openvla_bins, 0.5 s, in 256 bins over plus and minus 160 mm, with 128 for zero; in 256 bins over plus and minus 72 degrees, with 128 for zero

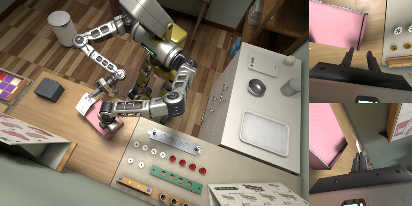R -363 -37 999, -79 60 -10, -11 -30 -95, 0. L -241 138 934, -18 52 83, 71 66 -26, 40. Base. Camera 1057, 6 -42 -91

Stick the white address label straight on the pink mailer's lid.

186 174 129 128 130 131 0 121 125 130 128 128 128 92 128 128 128
